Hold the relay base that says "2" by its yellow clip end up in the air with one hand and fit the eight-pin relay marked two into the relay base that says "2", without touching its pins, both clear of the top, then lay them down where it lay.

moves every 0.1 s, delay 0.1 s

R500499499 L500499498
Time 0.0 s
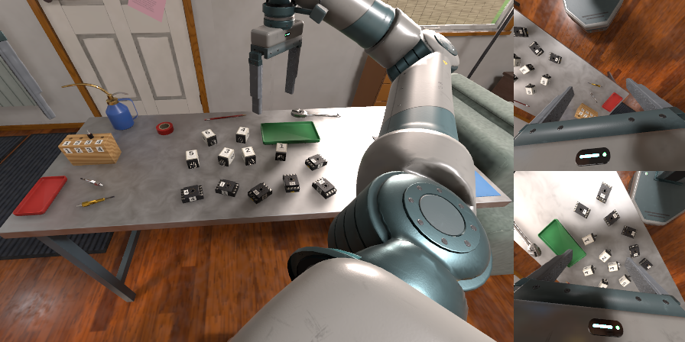C546 R509576392500600500435500424128e584546376 L398554326500600500435500424128e374523252

R499501499500501500500
R498504498501502501460
R495510498502504501460
R493517498503507502460
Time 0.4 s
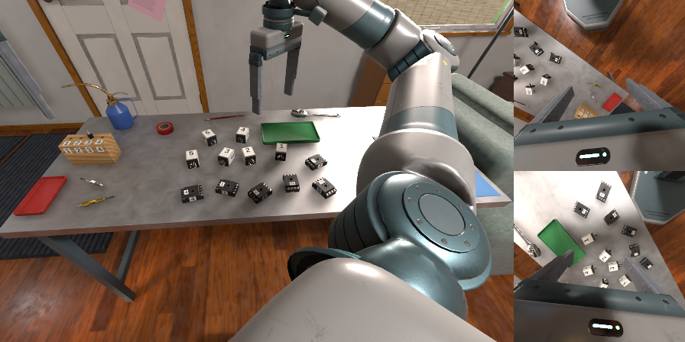C546 R509577392500600500434500425107e584546375 L398554326500600500435500424128e374523252

R489526498504511502465
R485534497505514503500
R482541497507517504500
R480547497508519505500
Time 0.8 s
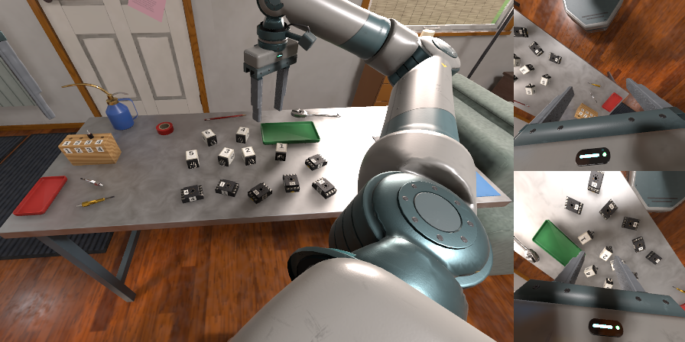C546 R505587392498600506424502435057e585548375 L398554326500600500435500424128e374523252

R479550497508520506500
R479549497507520506500
R481545497507519506500
R483538497506516505500
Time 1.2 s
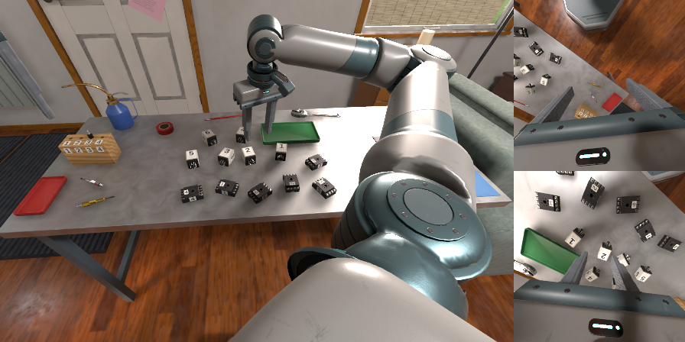C546 R497605391494599516411502455056e585551375 L398554326500600500435500424128e374523252

R487530498505513504500
R490521498504509503500
R494513498502506502500
R497506498
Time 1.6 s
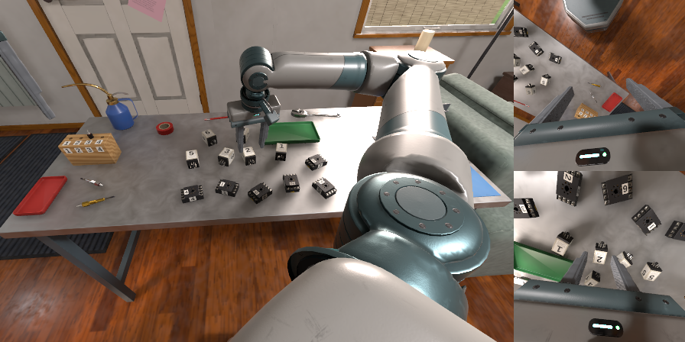C546 R493615391493597522405500469056e583554376 L398554326500600500435500424128e375523252

R499502499
hold
hold
hold
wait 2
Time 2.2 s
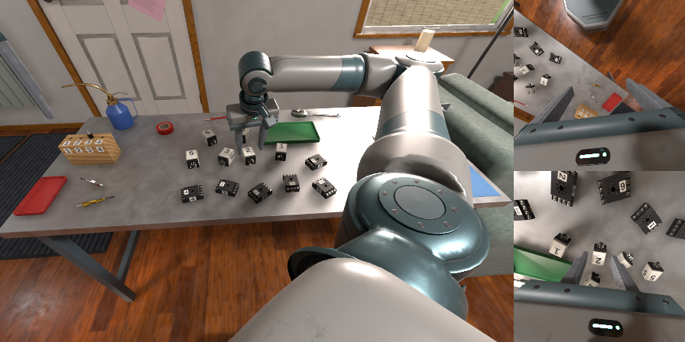C546 R492617391493597523404500471056e582555377 L398554326500600500435500424128e375523252

R500498498
R500497497
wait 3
R500500499
R500502499
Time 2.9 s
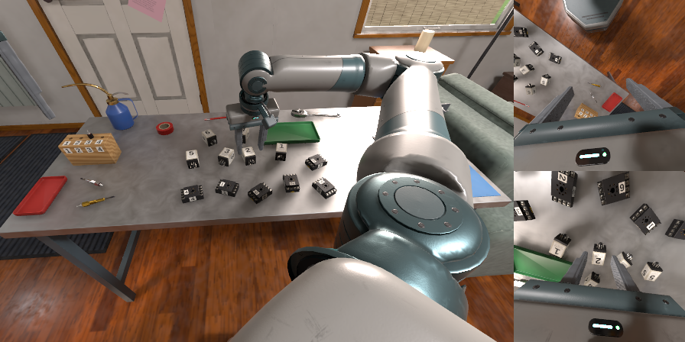C546 R492616390493597523404500471056e582554377 L398554326500600500435500424128e375523252

R500507500
R500514501501500500500
R499521502
R499525503
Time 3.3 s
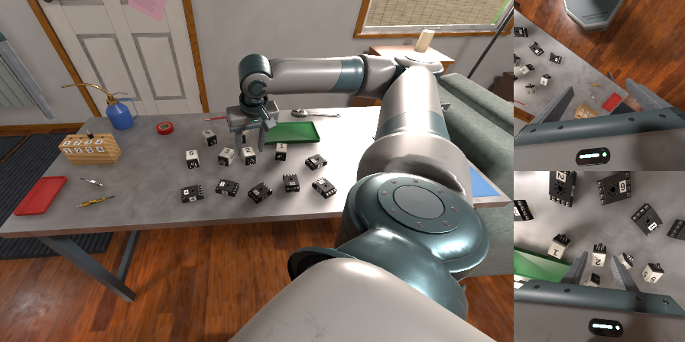C546 R492619391493597523404500470056e582555377 L398554326500600500435500424128e375523252

R499525503e497502502
R500520502e497501501
R500512502
R500506500
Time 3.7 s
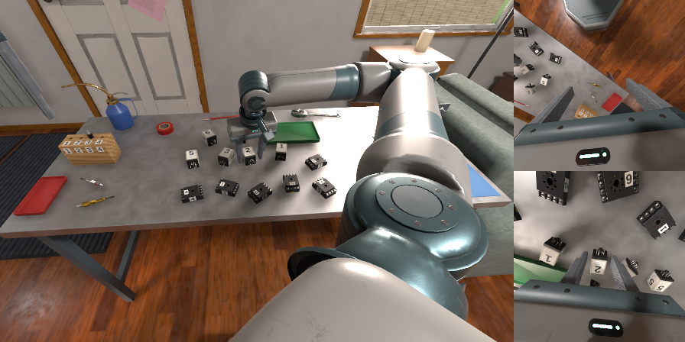C546 R492627392493597523404500470056e581556377 L398554326500600500435500424128e375523252

hold
hold
hold
R500498499500500500460
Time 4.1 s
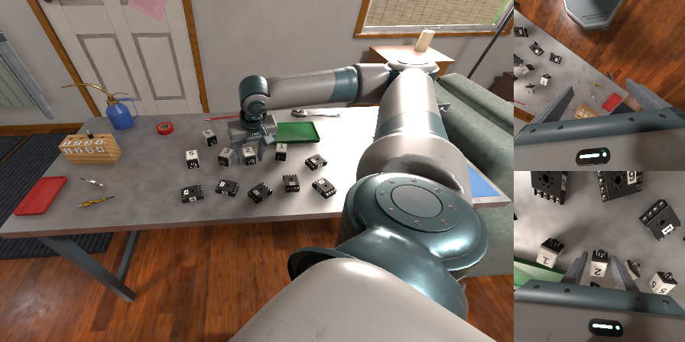C546 R492629392493597523404500470056e581557377 L398554326500600500435500424128e374523252

R500498499500500500460
R500498499500500500460
R500499499500500500490
R500499499500500500490
R500499499501500500490
hold
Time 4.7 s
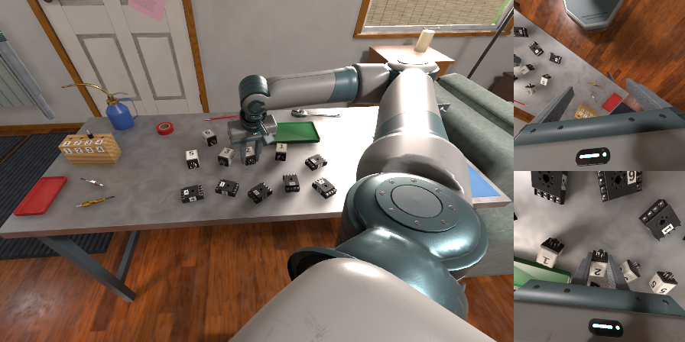C546 R492629392493597523404500470034e581557377 L398554326500600500435500424128e374523252

hold
hold
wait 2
R500494498 L501500499501500500460
R500488498 L503501500501500499460e501496500
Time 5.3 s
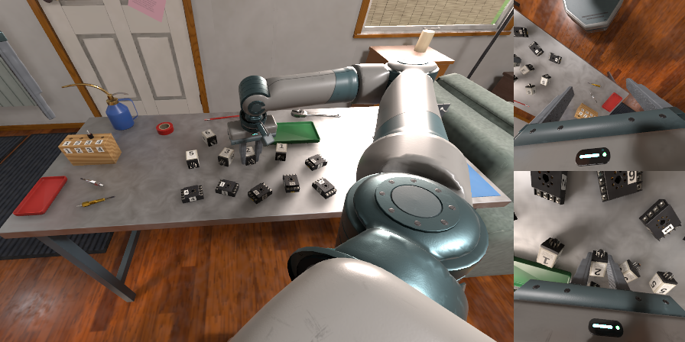C546 R492629393493597524404500470034e581557377 L398554326500600500435500424128e374523252

R500478499500500500500 L506503503502501497460e500497498
R499470498 L510505506503502494469e499499498
R495467495498500502500 L516509510505502491500e497503498
R490468490497499504500 L521512514507503488500e495507497
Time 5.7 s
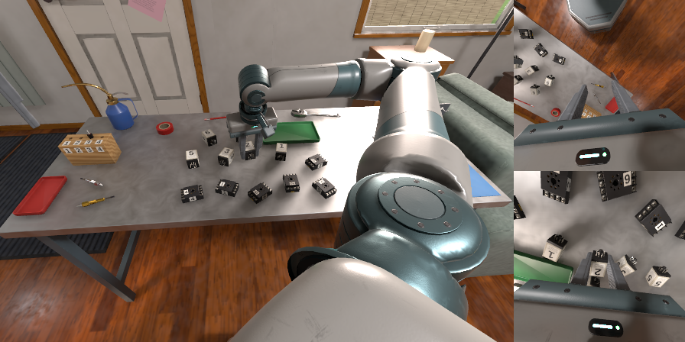C546 R492622392493597524404500470034e582555377 L400556327504600502434505425057e374522251

R482472484495498506500 L525515516508504486500e494515499
R475475477493497509500 L527516518509504485500
R466475470491496512500 L528516519509504485500
R460473464489495515500 L528516519509504484500
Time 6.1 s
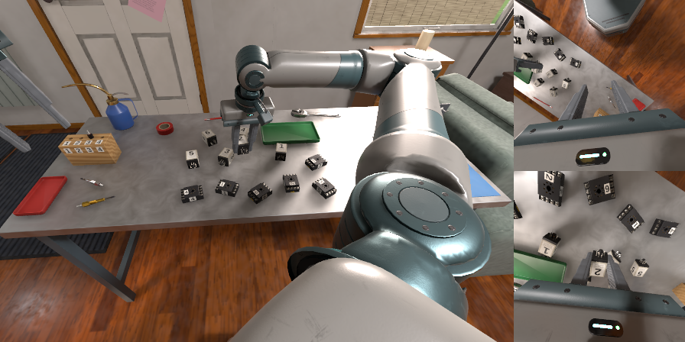C546 R485613387484597517406490469034e581553378 L409561334521597511433522429057e372526251

R456470459487494517500 L529516519509504484500
R454468456486494518500 L528516519509504484500
R452467456486494518500 L528515519510504484500
R452466455486494519500 L528515519510504484500
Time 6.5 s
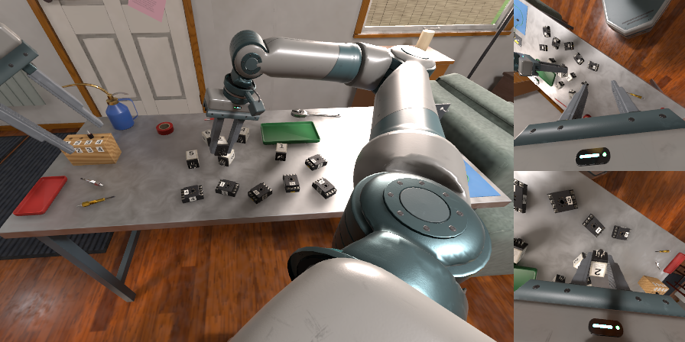C546 R470603373465594501412468466034e578552379 L418567341539590519436541436057e371538252

R453467456486494519500e486499505 L528515519509504484500
R455467458486494518500e486498505 L528515518509504485500e505545508
R460470462488495516500 L526513517508503486500e506541507
R466474468490496514500 L523512514508503487500
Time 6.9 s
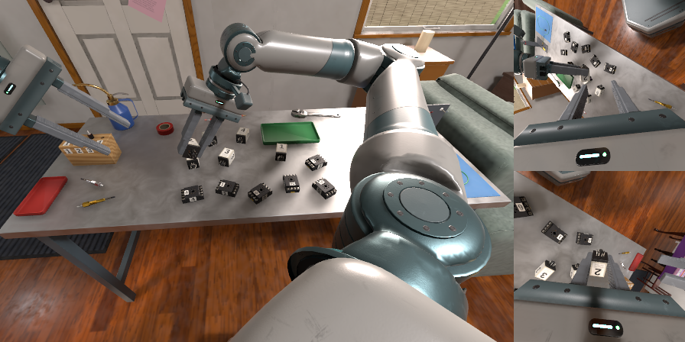C546 R454592358447583483424445467034e573552381 L428573348556579526442559444057e371552254

R474480475492497511500 L518509511506503490500
R481485481494497508500 L513506508505502492500
R489490488 L508503504
R494495493498499503500 L504501501
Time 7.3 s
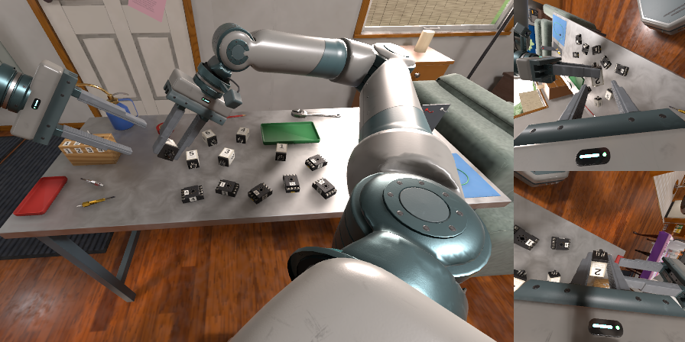C546 R445586350438574474432433470034e569552382 L434576352566570529448570450057e373563256

hold
R500499498 L501499499
hold
hold
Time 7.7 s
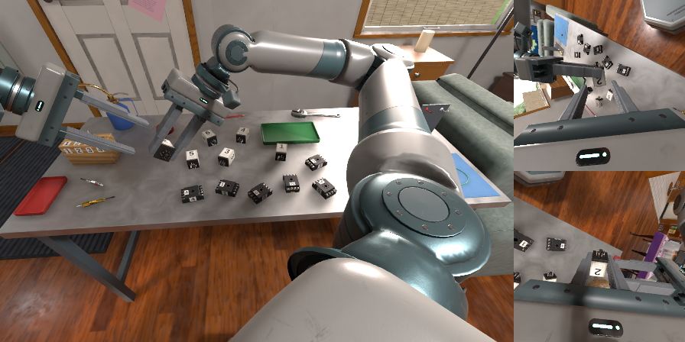C546 R444585349437573472433431471034e568553382 L435577353566569530449570451057e373564256

hold
hold
hold
L500498497
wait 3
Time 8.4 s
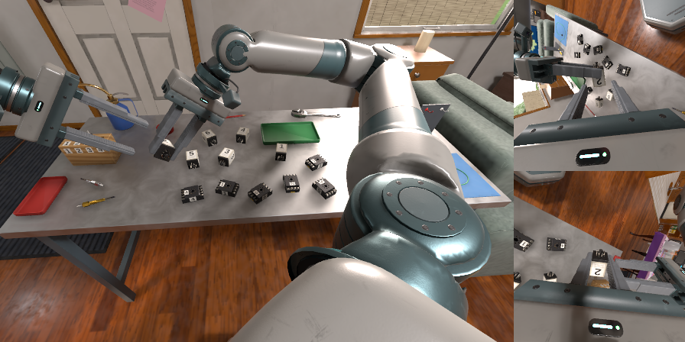C546 R444585349437573472433431470034e569553382 L435577352566569530449570451057e373564256

hold
L503501499
L505504501
L510509503
L514513505
L516516506
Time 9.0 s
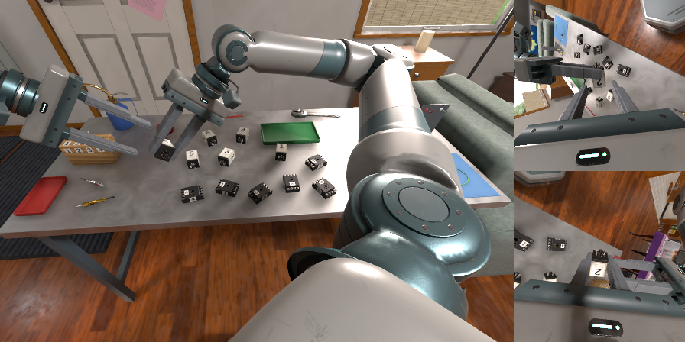C546 R444585349437573472433431470034e569553382 L436578353566569530449570451057e374565257

L515515506
L512511505
L508507503
hold
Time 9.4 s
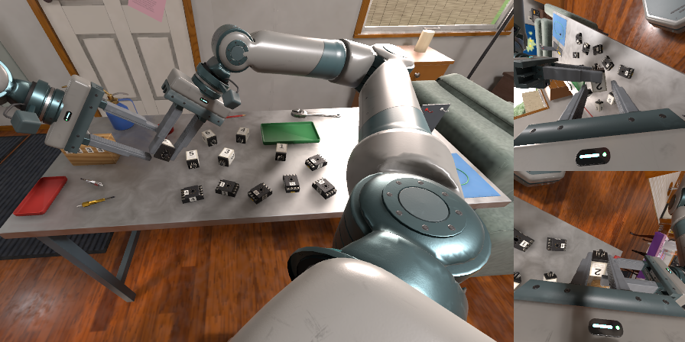C546 R444585349437573472433431471034e569553382 L441583356566569530449570451057e376568259

hold
hold
L500499498500501500460
L500499498500501500460
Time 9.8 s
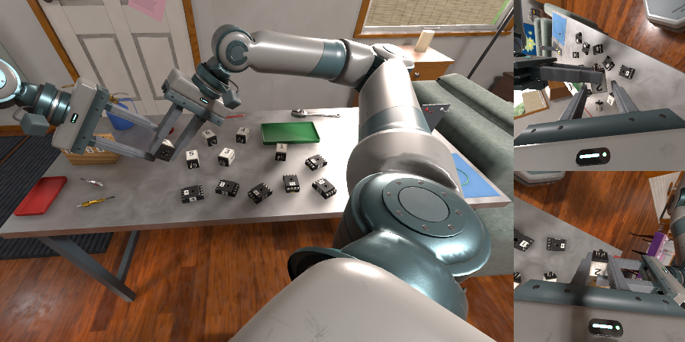C546 R444585349437573472433431470034e569553382 L442585356566569530449570451057e377569260

L500499498500500500460
L500499498501500500490
L500499498501500500490
L500499498500500500490
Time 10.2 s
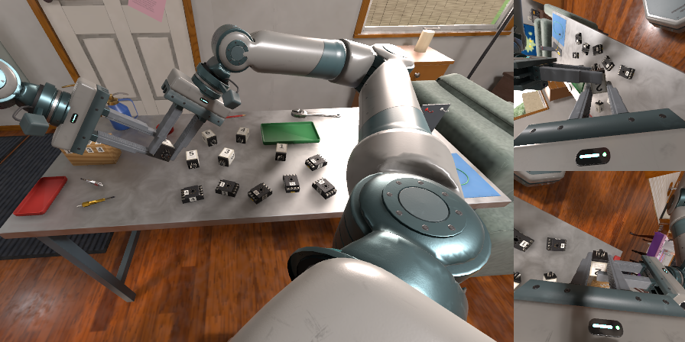C546 R444585349437573472434431470034e568553382 L442585356566569529449571451034e377569260

R500498499
hold
hold
hold
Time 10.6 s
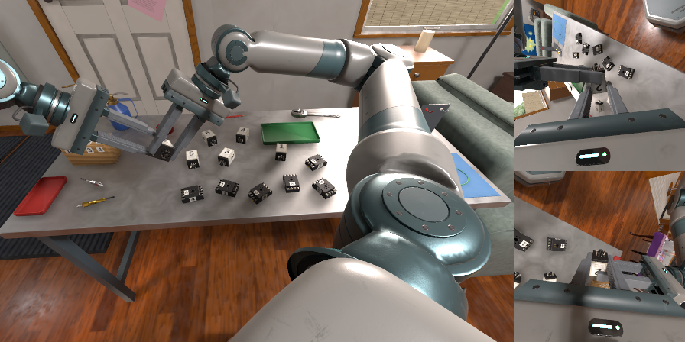C546 R444585349437573472433431470034e568553382 L442585356566569529449570451034e377569260

hold
R500499499500501500523
hold
hold
L500498499
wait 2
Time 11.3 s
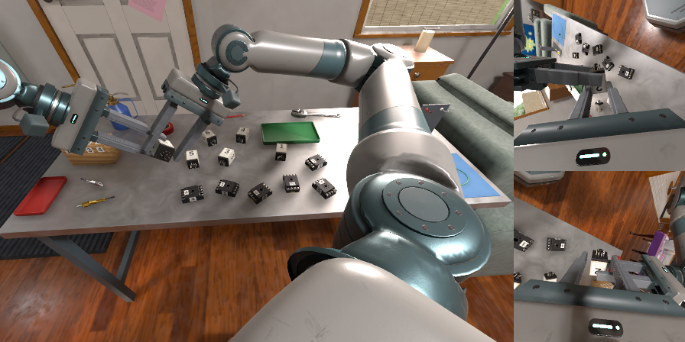C546 R444585349437573473433431471057e568553382 L442585356566569529449570451034e377569260

R504494500 L497503497
R508490502 L493508495
R513484504 L488514493
R517482505501500499505 L485515492501500499500
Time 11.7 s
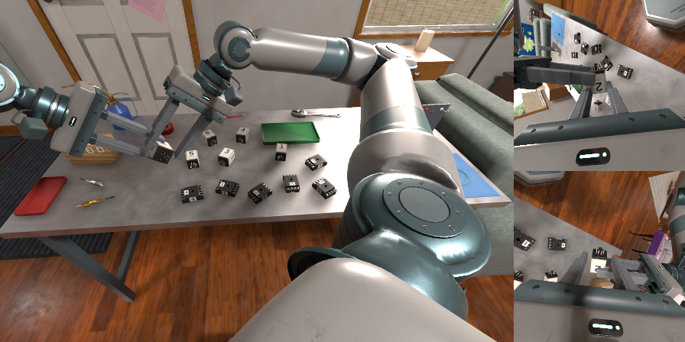C546 R446583350437573473433431471057e570552382 L441587355566569529449570451034e376570259

R518488505501500498500 L489510493502502499500
R520498503501501496500 L494503494503503498500
R525508503501502494500 L500494495506506497500
R532515504502503491500 L504489496508508496500
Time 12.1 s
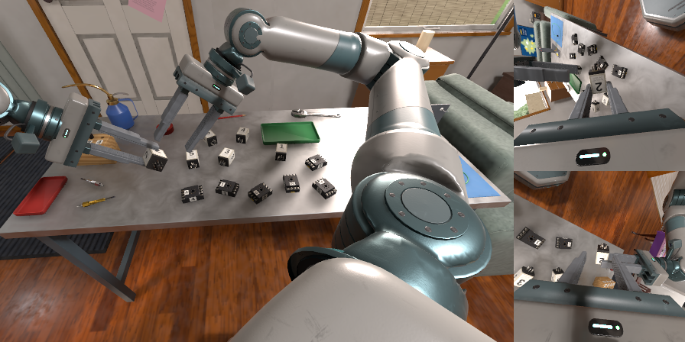C546 R452580352439575474431434471062e574551380 L437590354568567529449572454034e374574256

R542521505503505488500 L506484495511510494500
R550526506504506485500 L508481494513512493500
R557530507505507483500 L508479493514514492500
R560531508505507482500 L509477493515515492500
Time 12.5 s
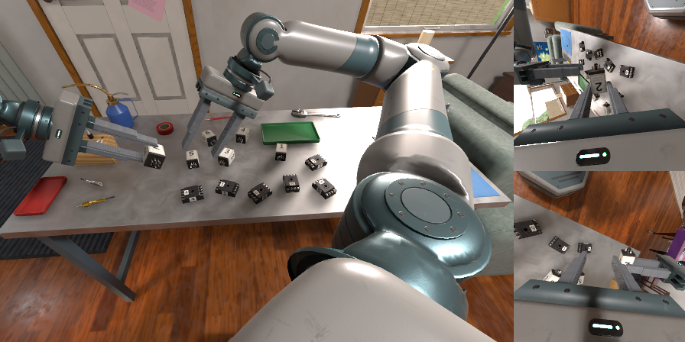C546 R467588355449584480421445473062e582551377 L439585352576558529449581471034e375578255

R562532508504507482500 L509478493515515491500
R562532508504507482500 L508477492516515491500
R563532508505507482500 L508477491516515491500
R563531508505507481500 L508477491516515491500
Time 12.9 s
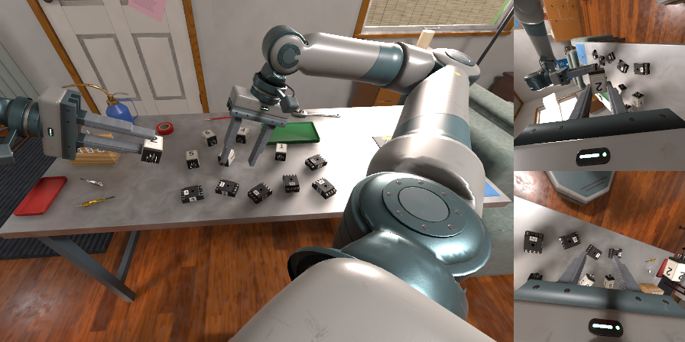C546 R488600358466593488409464478062e593551370 L442577350586545523455589496034e377582257

R562530508505507481500 L508477491516515491500
R560529508504507482500 L508478491515515491500
R555526507504506484500e518501485 L508478491515515492500
R548522505504506486500e515503486 L508478491515515492500e514497516
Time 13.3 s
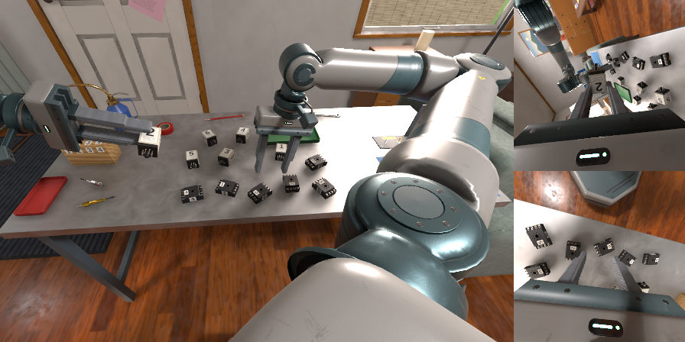C546 R510611361486599496402486485062e603551363 L444570347594532514466592520034e382585260

R538516504503505489500 L508477490516515492500e515495517
R528512503502503492500 L507477490516515491500e516493518
R518507501502502494500 L507478490516515491500
R509504500 L507479490516515491500
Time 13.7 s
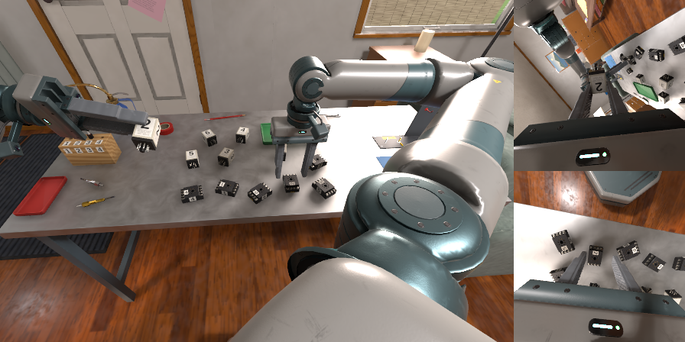C546 R522617363498600499401498490062e608551358 L447562345598521502480588542034e386584265

L506478490516515492500
R501499499 L506478489515515492500
L506479490515515492500
L506481490514514492500e516480518
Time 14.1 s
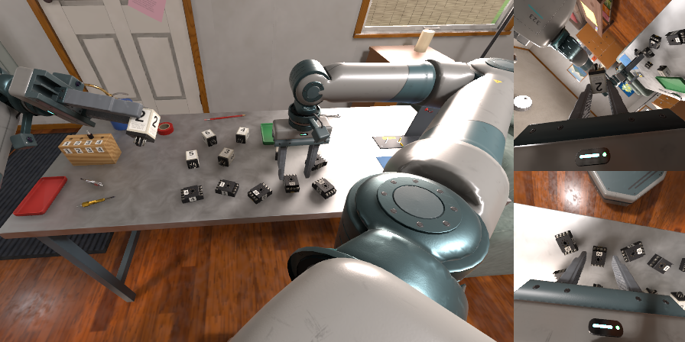C546 R524618363500600500400500491062e608551358 L449555342598512487498580560034e393581272

L505484491512512494500e511478514
L503487492510509495500e508481512
L502490494507507496500
L502493495504505497500
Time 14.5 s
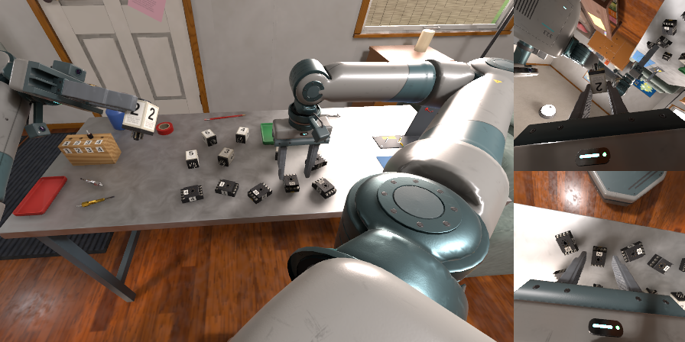C546 R524617363500600500400500491062e608551358 L450550339596507475513570570034e397574277

L502495497
L501497498501501500500
hold
L500499498
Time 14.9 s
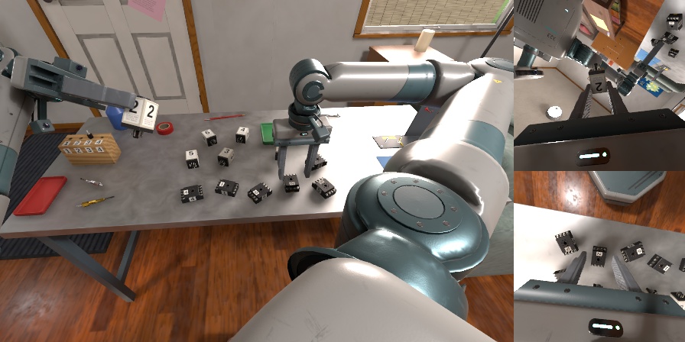C546 R524617363500600500400500491062e608551358 L451548339596507471517568572034e399572278

hold
hold
R500503499
R500507499
R501515499
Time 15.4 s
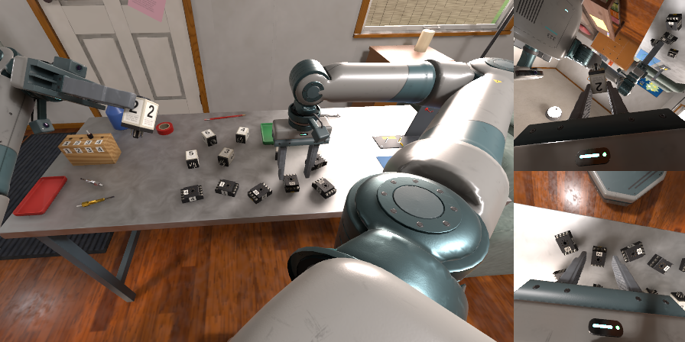C546 R524618363500600501400500491062e608551358 L451549339596507471517568572034e399572278

R501521498
R500525499
R500525499
R500520499
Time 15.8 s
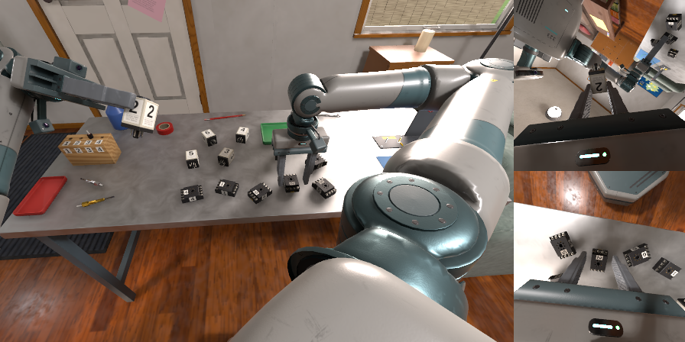C546 R524626363501600500400501491062e608551358 L451549339596507472517568572034e399572278

R500513498
R500506498500500501500
hold
hold
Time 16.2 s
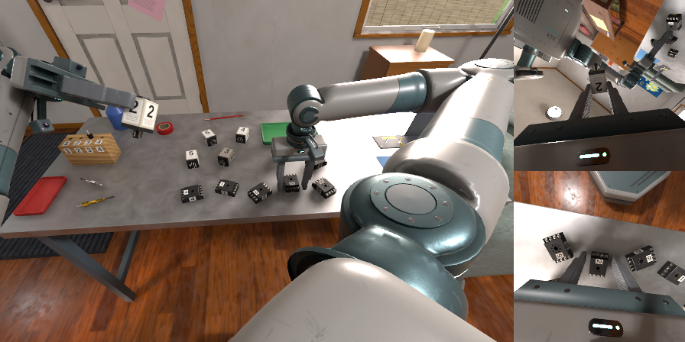C546 R524630363500600500400500491062e608552359 L451549339596507472517568572034e399572278

R500499499
hold
R500499499500500500460
R500499499500500500460
R500499499500500500460
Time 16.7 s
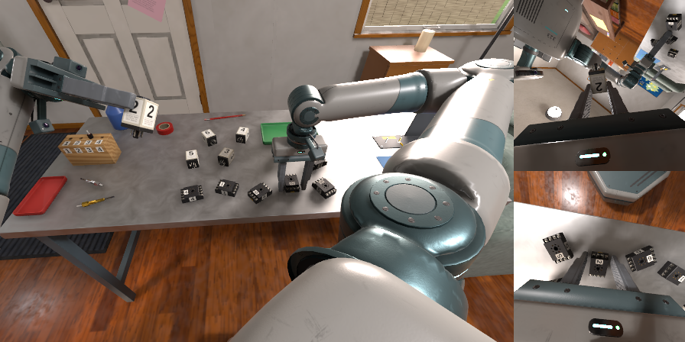C546 R524631363500600500400500491042e608551358 L451549339596507472517568572034e399572278

R500499499500500500490
R500499499500500500490
R500499499500500500490
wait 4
R500494499 L500499498
R500489499
R500479499
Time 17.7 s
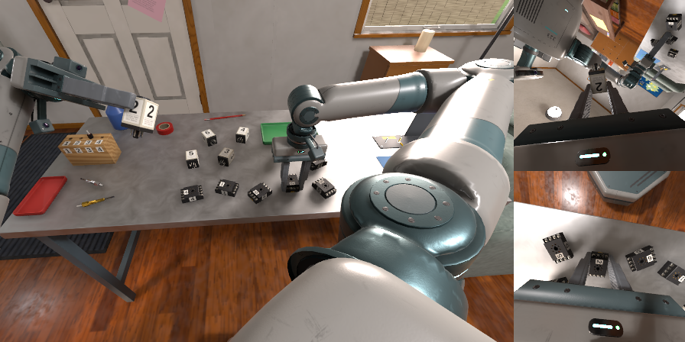C546 R524630363500600500400500491039e608551358 L451549339596507472517568572034e399572278

R499471498500499500500 L501499497
R496467496499498501500 L501500497
R493468493499496502500 L501500496
R487473489497493504500 L501501496
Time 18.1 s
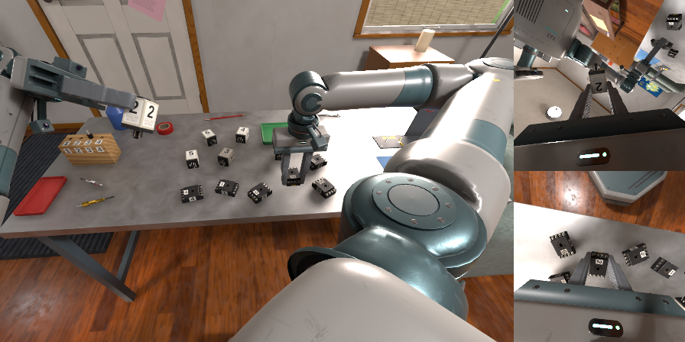C546 R523622363499600500401499490039e609551358 L451549339596507472517568572034e399572278

R481477485496490505500 L502501496
R475478480495487507500 L502501496
R470477477494484509500 L502501495
R466475474493482510500 L502502495
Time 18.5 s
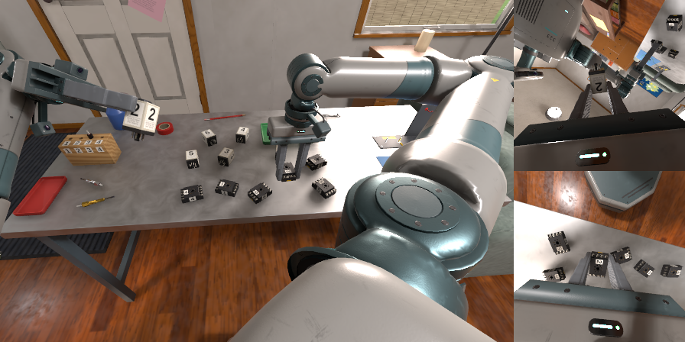C546 R518613359494600495402493479039e606551360 L451549338596507472517568572034e398574278

R464473472492481511500 L503502494
R463472471492481511500 L504502495
R464472470492481511500 L503502495
R465472470492481511500 L503502495
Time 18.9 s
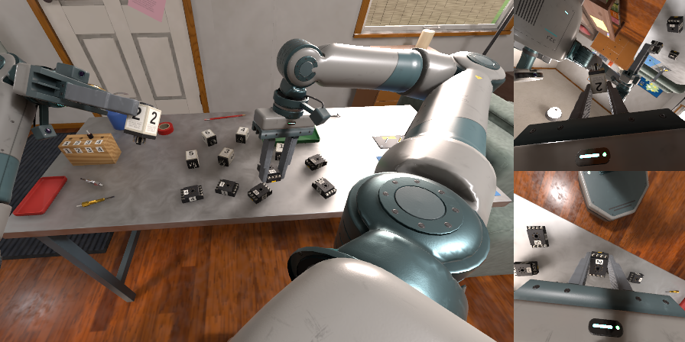C546 R506605350484597484411479460039e600551365 L452550337596507472517568572034e398576277

R464472471492481512500 L503502494
R465472471492481511500e472496518 L503502494e499503499
R465471471492481511500 L502502495e499504497
R465471471493481511500 L502501496
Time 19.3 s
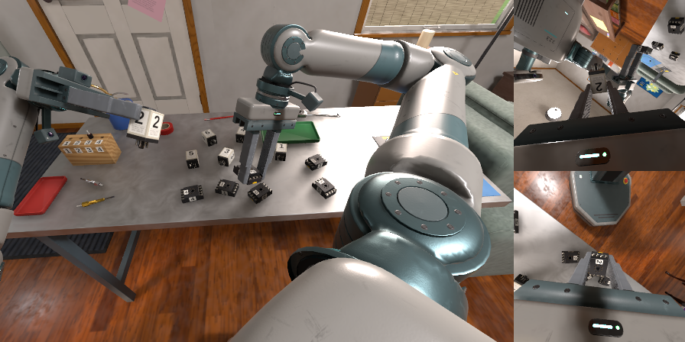C546 R493595340477593471426464443039e590551372 L453552335596507471517568572034e397578276

R465471470493481512500 L502501496
R466471470492481512500 L502500496
R466471470492481511500 L502501496
R467472470492481511500e461497516 L503501496
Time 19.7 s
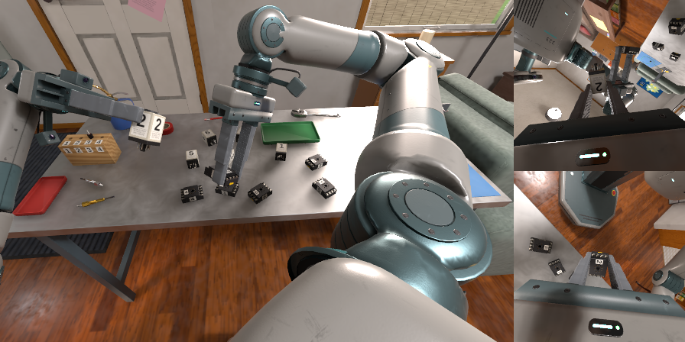C546 R481585330473586457447450432039e578549378 L454552334596507472517568572034e397580275

R468472471492481511500e458496514 L505501495
R471475474493483510500 L509502492
R475478477494486509500 L514504490
R481482482495489507500 L516504490
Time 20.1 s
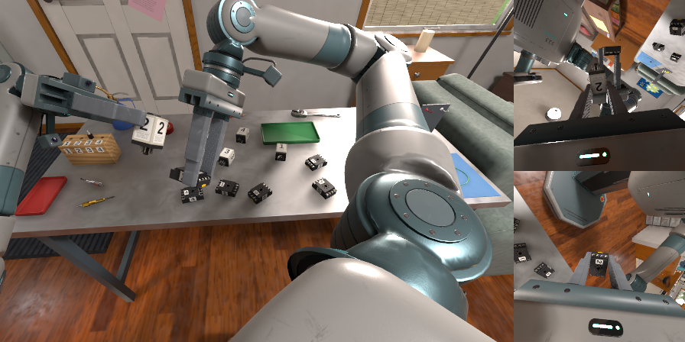C546 R470576320475578443470438428039e564548384 L456553333596507472517568572034e397582274

R486486486497492505500 L515504490
R491491491498495503500 L510502493
R495495495499497502500 L505501495
hold
